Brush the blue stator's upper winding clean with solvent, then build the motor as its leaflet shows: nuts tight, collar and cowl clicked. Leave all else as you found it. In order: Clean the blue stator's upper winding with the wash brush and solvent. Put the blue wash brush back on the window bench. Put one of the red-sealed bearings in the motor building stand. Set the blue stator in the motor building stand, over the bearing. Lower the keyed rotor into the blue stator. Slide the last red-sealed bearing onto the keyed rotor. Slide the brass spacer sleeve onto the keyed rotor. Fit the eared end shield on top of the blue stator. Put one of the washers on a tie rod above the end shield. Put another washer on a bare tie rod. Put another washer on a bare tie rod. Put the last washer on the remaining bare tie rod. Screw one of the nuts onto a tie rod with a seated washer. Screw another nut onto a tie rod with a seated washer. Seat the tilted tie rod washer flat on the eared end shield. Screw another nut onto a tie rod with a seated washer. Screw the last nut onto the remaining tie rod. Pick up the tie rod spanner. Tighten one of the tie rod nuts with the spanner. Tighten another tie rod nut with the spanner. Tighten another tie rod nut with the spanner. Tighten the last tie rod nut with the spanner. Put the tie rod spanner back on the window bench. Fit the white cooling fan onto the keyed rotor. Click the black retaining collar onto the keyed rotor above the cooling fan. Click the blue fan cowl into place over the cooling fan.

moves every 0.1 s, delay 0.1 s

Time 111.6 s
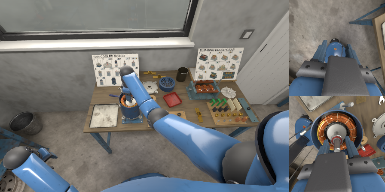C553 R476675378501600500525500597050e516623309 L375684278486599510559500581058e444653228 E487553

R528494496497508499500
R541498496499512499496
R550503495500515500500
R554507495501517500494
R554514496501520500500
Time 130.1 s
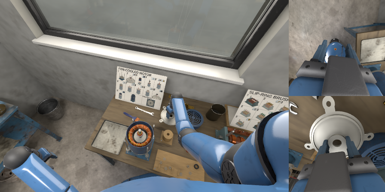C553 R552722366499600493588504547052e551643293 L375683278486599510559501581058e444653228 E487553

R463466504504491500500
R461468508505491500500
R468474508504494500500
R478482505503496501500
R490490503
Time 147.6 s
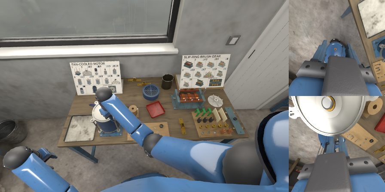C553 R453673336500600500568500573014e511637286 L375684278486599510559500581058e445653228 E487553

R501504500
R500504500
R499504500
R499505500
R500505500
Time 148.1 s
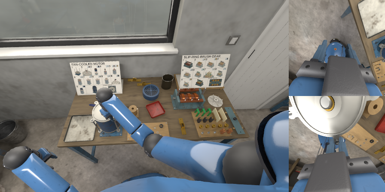C552 R453675337500600500568500573015e511637286 L375684278486598510559500581058e444653229 E487553

R500505500500500500511
R500504500
hold
hold
hold
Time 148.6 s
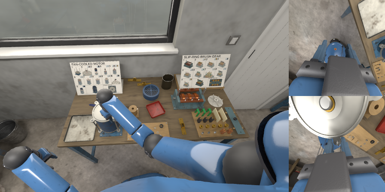C553 R453676336500600500568500573026e512637285 L375684278486599510559500581058e444653228 E487553

hold
hold
R500491500501500501500
R502483500503499503500
R510486496506492506500
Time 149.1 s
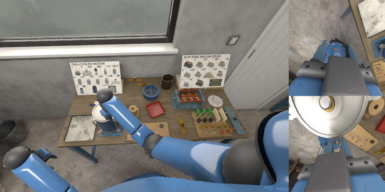C553 R453675336499600500568500573026e512637285 L375684278486599510559500581058e444653228 E487553

R520495492508485507500
R532511488506477503500
R540526487503471497500
R537540492501472495500
R530548497499475495500
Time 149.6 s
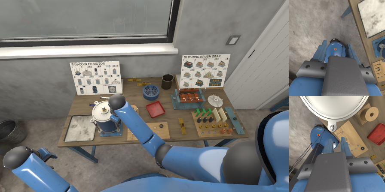C552 R466677332491599508540496592026e525646275 L375683278486599510559500581058e444653229 E487553

R527552500498477495500
R526553501498477495500
R527552500498477496500
R527549499498479497500
R520544498499485498500
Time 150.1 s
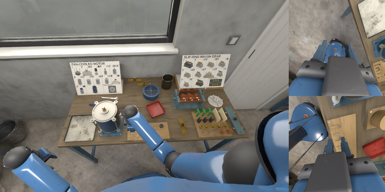C553 R482705331498600502495498600026e535650269 L375684278486599510559500581058e445653228 E487553

R512537499500491499500
R505528500500495499500
R501519500
R499509500
hold
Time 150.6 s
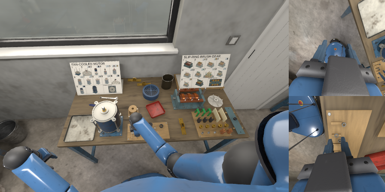C553 R488724331500600500478500597026e536650269 L375684278486599510559500581058e444653228 E487553

hold
R501500499
R501501499
R500507499
R499514499
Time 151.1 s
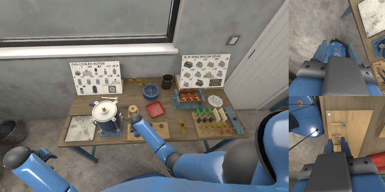C553 R488725331500600500478500598026e536650269 L375684278486599510559500581058e444653228 E487553

R499517499
R499516499
R500511499501501501500
R500507500
R501504500500500500500
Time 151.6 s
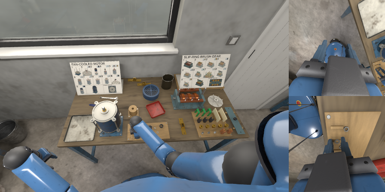C553 R487732330500600500478500598026e535650270 L375684278486599510559500581058e444653228 E487553

hold
R501503500500500500486
hold
hold
hold
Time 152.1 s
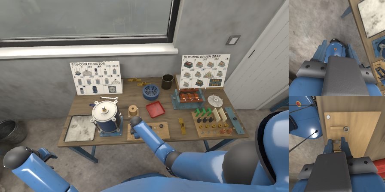C552 R487733331499600500478500598026e535650271 L375684278486599510559500581058e444653229 E487553

hold
hold
hold
hold
hold
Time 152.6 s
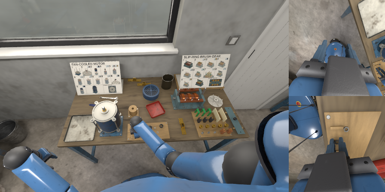C552 R487733331499600500479500598014e535650271 L375684278486599510559500581058e444653229 E487553

R501493500
R500482499
R494468498500499499500
R488459495499497499500
R479455491499495500500
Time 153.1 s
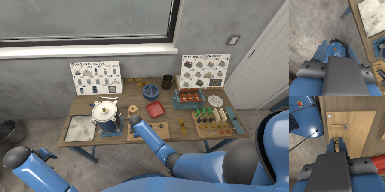C553 R487725330500600500478500598014e536650268 L375684278486599510559500581058e444653228 E487553

R472454488500494500500
R467455487500493500500
R465457486500492500500
R464457486501491501500
R464458486501491502500
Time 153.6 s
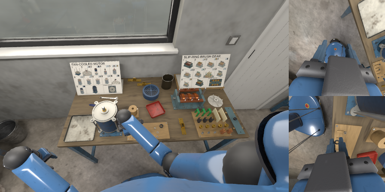C553 R472701324500600501467499594014e530649269 L375684278486599510559500581058e444653228 E487553

R464458487502491503500
R462459489502490503500
R460462495502489503500
R457466502502488503500
R454473512502487502500
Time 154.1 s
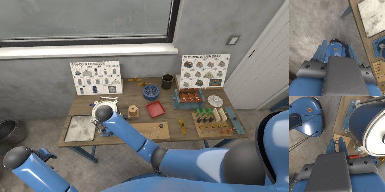C552 R451678318495600505450493586014e517644273 L375683278486598510559500581058e444653229 E487553

R453481520501487501500
R455489526500488500500
R460496529500489498500
R470501526499492496500
R479503520498494496500
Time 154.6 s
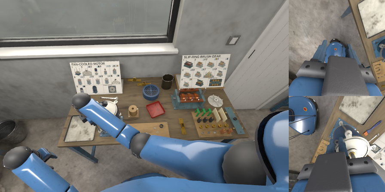C553 R426669329494600504431493572014e496627285 L375684278486599510559500581058e444653228 E487553

R489506512498497497500
R497509505498499498500
R500507501
hold
hold
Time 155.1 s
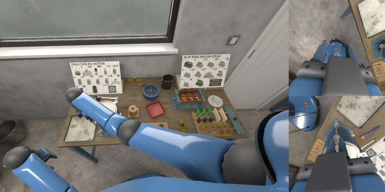C553 R420672335500600500427500568014e488615291 L375684278486599510559500581058e444653228 E487553

hold
hold
hold
R500501500
R500502499500500499500
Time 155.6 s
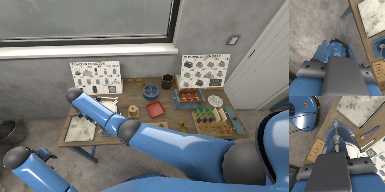C553 R420672335499600500427499568014e488615291 L375684278486599510559500581058e444653228 E487553

R500502499
R500502499
R500504499
R500505499
R500504500
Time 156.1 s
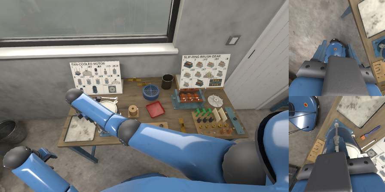C553 R420674334500600500427500568015e487615291 L375684278486599510559500581058e444653228 E487553

R500504501
R500503501
R500503500
R500502500500500500512
hold
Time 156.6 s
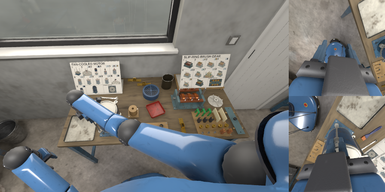C553 R420676335500600500427500568014e487615292 L375684278486599510559500581058e444653229 E487553

hold
hold
hold
hold
hold
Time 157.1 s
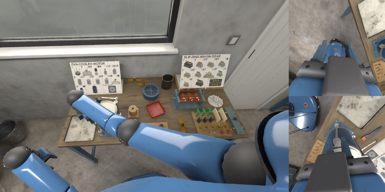C553 R420676334500600500427500568026e487614291 L375684278486599510559500581058e444653228 E487553

hold
R501492500
R502484500501500501500
R508483496502504503500
R517487491503508505500
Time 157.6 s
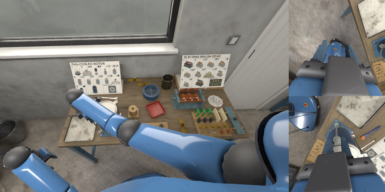C553 R420673334500600501427499568026e488616291 L375684278486599510559500581058e444653228 E487553

R529491486503513506500
R539495483502516506500
R548501482501518505500
R553507483500520504500
R555514487499519502500
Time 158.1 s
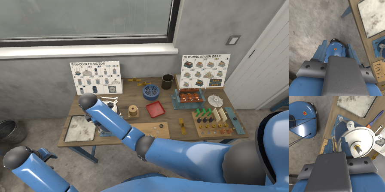C553 R437669327490599507446489584026e506636281 L375684278486599510559500581058e444653228 E487553

R555520492498516500503
R553526499497512498500
R551531504497509496500
R549535508497507495500
R547536511496506495500
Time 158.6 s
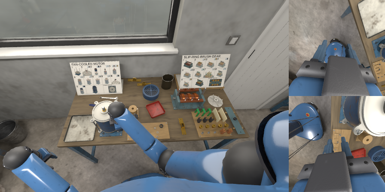C553 R466680324492599506471491595030e528648271 L375684278486599510559500581058e444653228 E487553

R547536511496505495500
R546536510497506496500
R546535508498507498500
R547534506499507498500
R546535505500508499500
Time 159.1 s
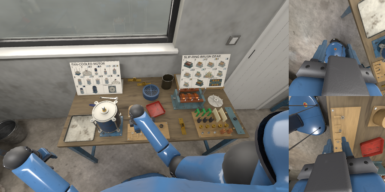C553 R492701329499600500482500598029e540651265 L375684278486599510559500581058e444653228 E487553

R543537504500508500500
R532537503500507500500
R520534501501505499500
R509527500
R502520500
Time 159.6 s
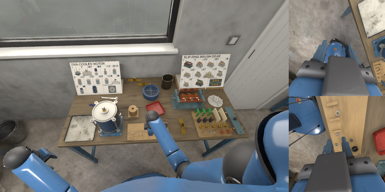C553 R512720331500600499495501600029e546652260 L375683278486599510559500581058e444653228 E487553

R500510501
hold
hold
hold
R502508499500500501500
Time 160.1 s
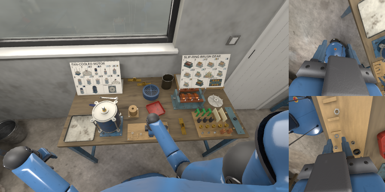C553 R513726331500600500495500600029e546652260 L375684278486599510559500581058e444653228 E487553

R504516500
R504517500
R502515500
R501512500
R500508500
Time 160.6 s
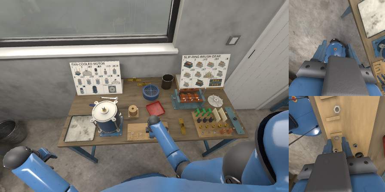C553 R514733331499600500495500600029e546652261 L375684278486599510559500581058e444653228 E487553

hold
R500502500
R500502500500500500483
hold
hold
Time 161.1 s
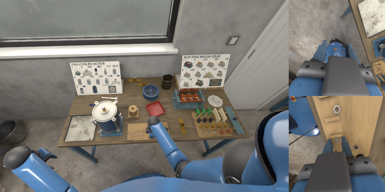C552 R514735331500600500495500600030e545652262 L375684278486598510559500581058e444653229 E487553

hold
hold
R500500501
R500501501500500500504
hold
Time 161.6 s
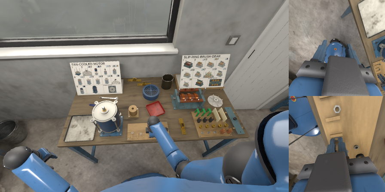C552 R514734332500600500495500600012e545652262 L375684278486598510559500581058e444653229 E487553

hold
hold
hold
hold
R500500500500500500496
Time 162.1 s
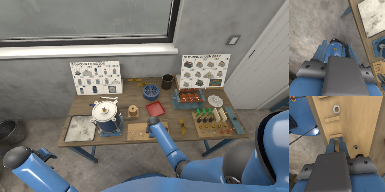C553 R514734331500600500495500600017e545652261 L375684278486599510559500581058e444653228 E487553

hold
hold
hold
R500500500500500500497
hold
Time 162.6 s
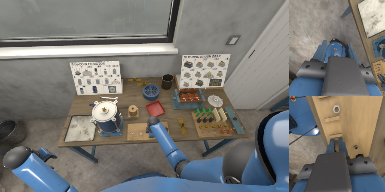C553 R514735331500600500495500600015e545652261 L375684278486599510559500581058e444653228 E487553

hold
R500490500
R498478501499499500500
R492467506498496499500
R484459512497493499500
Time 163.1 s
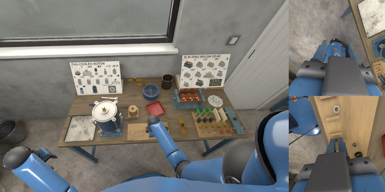C553 R514730331500600499495501600014e545652261 L375684278486599510559500581058e444653228 E487553

R475457519498489499500
R469458524499487500500
R467459527499487500500
R467459527500487500500
R468458527500487501500
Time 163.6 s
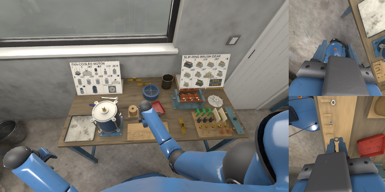C553 R500707342502600497475503597014e537649274 L375684278486599510559500581058e444653228 E487553

R469457526500488501500
R468457525500488500500
R467458525500488500500
R463461524501488501500
R459464524501487502500
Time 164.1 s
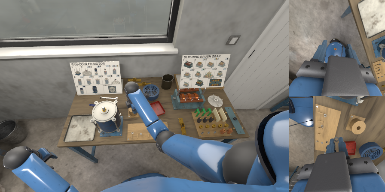C553 R482684357502600497453503588014e524639292 L375684278486598510559500581058e444653228 E487553

R456470523502485502500
R454477521503484502500
R458487517502486502500
R467496512501489501500
R481505507500494500500
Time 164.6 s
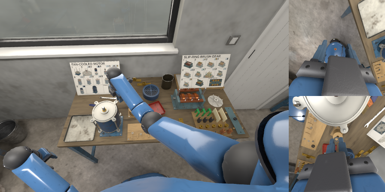C553 R459670369499600500431499572014e508622306 L375684278486599510559500581058e444653228 E487553

R493510503500498500500
R499508500
hold
hold
hold
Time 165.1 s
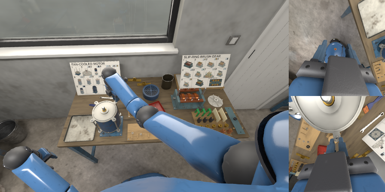C553 R453672371499600500426499568014e504616308 L375684278486599510559500581058e444653228 E487553

R500500500
R500501501500500499500
R500502501
R499503500
R500504500
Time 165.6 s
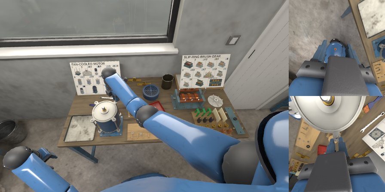C553 R453673371500600500426500568014e504616308 L375684278486599510559500581058e444653228 E487553

R500504500
R500504500
R500504500
R500503500
R500503500
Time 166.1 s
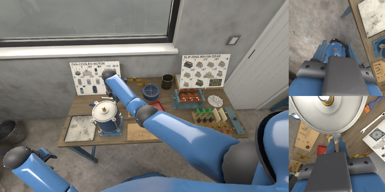C553 R453675371500600500426500568014e503616309 L375684278486599510559500581058e444653228 E487553

R500503500499500500512
hold
hold
hold
hold
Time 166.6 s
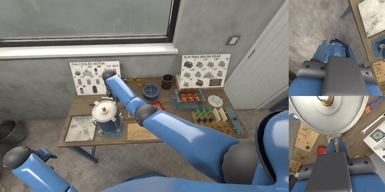C553 R453676371500600499426501568020e503615309 L375684278486599510559500581058e444653228 E487553

hold
hold
hold
R501491499501500500500
R502484499501501501500
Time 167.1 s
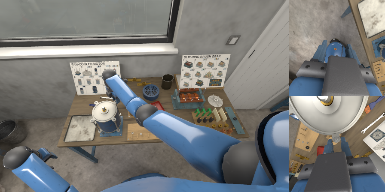C553 R453676371500600499426501568026e503615309 L375684278486599510559500581058e444653228 E487553

R509486499502509502500
R520492498503519503500
R531502495502529502500
R539510493500535501500
R543517490498537500500
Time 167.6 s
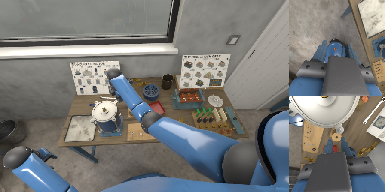C553 R461671370497600504447495585026e510625304 L375684278486599510559500581058e444653228 E487553

R544521487497537500503
R544526484497535499500
R544530480497533499500
R543533477498531499500
R542534476498530499500
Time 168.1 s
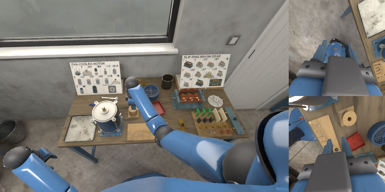C553 R485684362499600501513499599029e525639293 L375684278486599510559500581058e444653228 E487553

R541534475498530499500
R541534475499532499500
R541532475499534498500
R540531475499536499500
R539531477499537499500
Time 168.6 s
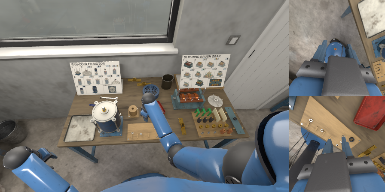C553 R508703348501600498567501574029e539649276 L375684278486599510559500581058e444653228 E487553

R537532479500535499500
R529532484502528500500
R519531489502520500500
R509526495502511500500
R503520499
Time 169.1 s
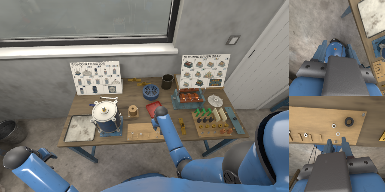C553 R525720338500600499597500525029e547652262 L375683278486599510559500581058e444653228 E487553

R500510500
hold
hold
hold
R500508500
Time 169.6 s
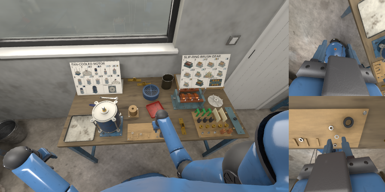C553 R526726338500600501597500522029e547652261 L375684278486599510559500581058e444653228 E487553

R500516500499500500500
R499517500
R499515500
R500512500
R500508500
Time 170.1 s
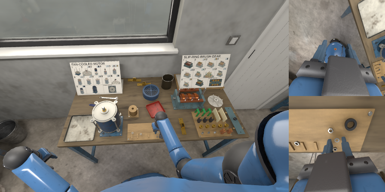C553 R526733337500600499597500522029e546652264 L375684278486599510559500581058e444653228 E487553

hold
hold
R500502499500501500483
hold
hold
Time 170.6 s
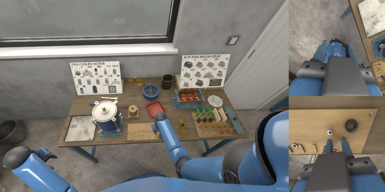C552 R526735338501600500598499522029e546652264 L375684278486599510559500581058e444653229 E487553

hold
R500502499
R500502500500500501497
hold
R501502499500500500500
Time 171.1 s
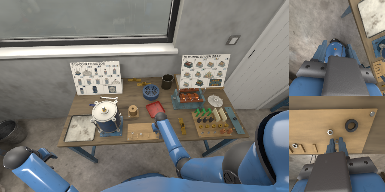C553 R526735338500600500598500522015e546652264 L375684278486599510559500581058e444653228 E487553

hold
hold
R500493500
R498485501499499500500
R487479505500496500500
